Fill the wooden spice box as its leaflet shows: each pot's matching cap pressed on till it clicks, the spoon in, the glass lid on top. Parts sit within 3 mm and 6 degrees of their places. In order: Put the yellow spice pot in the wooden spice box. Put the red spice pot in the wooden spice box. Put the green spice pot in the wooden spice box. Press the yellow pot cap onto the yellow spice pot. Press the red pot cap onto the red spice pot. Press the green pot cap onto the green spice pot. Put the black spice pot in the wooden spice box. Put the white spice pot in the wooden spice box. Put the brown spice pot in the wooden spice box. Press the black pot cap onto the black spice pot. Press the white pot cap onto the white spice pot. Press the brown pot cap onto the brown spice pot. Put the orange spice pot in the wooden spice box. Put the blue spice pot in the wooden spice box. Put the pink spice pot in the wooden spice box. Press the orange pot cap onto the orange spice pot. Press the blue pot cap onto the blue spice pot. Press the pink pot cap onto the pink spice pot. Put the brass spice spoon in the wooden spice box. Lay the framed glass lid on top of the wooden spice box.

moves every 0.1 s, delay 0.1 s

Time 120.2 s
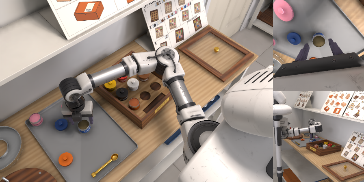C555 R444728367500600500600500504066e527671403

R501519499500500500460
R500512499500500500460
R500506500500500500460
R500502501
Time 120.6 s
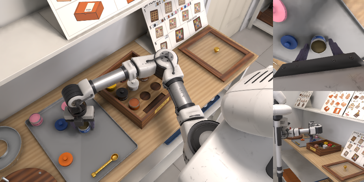C555 R444735367500600500600500504065e526674403

R501501500500500500460
R500500500500500500490
R500500500500500500490
R500500500500500500490
hold
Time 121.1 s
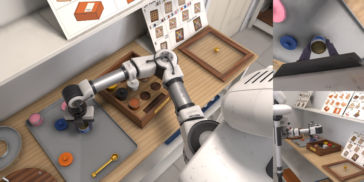C555 R444735367500600500600500504049e526674403

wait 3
R500488500
R503476502
R514465509
R526462516
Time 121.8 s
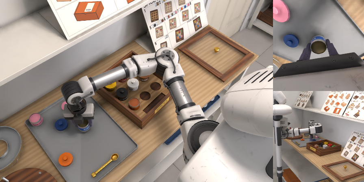C555 R446727368500600500600500504049e529669404

R537467523
R544477527
R547486529
R548490530
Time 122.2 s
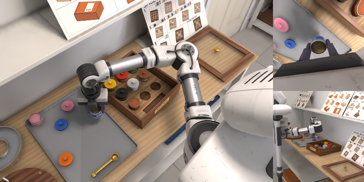C555 R463716379500600500600500504049e549665406

R549493530
R549496530500500500500
R549498531
R549499531
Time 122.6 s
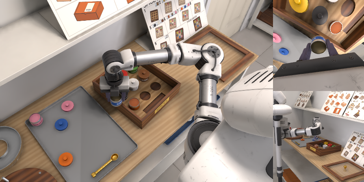C555 R484714391499600500600501504049e573667404

R549500531
R548501529
R541501525e541495481
R533501520e531489482
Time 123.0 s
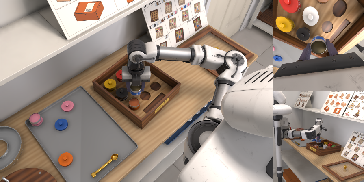C555 R503714403499600500600501504049e592669397

R523501515e521492487
R515501510
R507500505
hold
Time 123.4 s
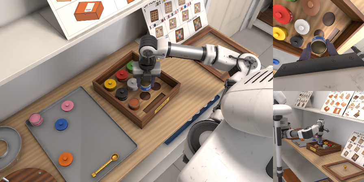C555 R511714408500600500600500504049e599668393

hold
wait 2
R500509500
R500519500
R500528500
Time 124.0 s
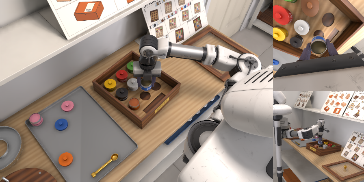C555 R511717408500600500600500504049e599670393

R500531500
R500529500
R500523500
R500517500
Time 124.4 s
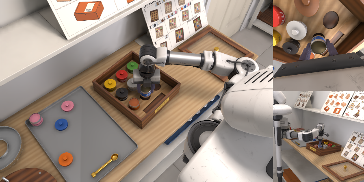C555 R511729408500600500600500504049e599675394

R500512500
R501508500
R501505500500500500510
R500502500500500500509
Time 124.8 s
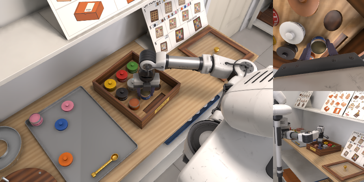C555 R511734408500600500600500504049e600677394

hold
hold
hold
hold
hold
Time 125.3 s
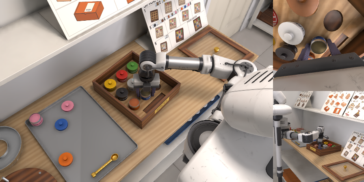C555 R511734408500600500600500504058e600677394

hold
R500489500
R499476500
R497463499500499500500
R490460497500498500508
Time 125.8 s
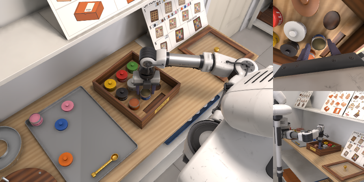C555 R510725408500600500600500504058e599673394

R474471493500496500500
R457488488500496500500
R448498486500495500500
R447500485500495500500
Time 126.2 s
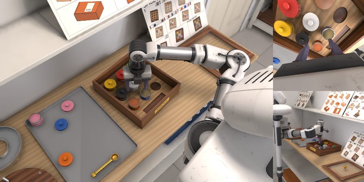C555 R495718404500600500599500510066e584668400

R448501485500496500500
R448502486500496500500
R448502486500495501500
R449502486500495501500
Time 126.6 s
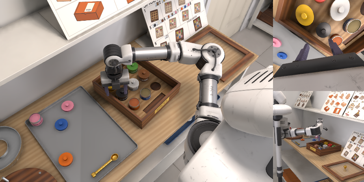C555 R473718398500600500599500517066e562666405

R449502486500496500500
R448502486500496500500
R448503485500495501500
R448503485500495501500
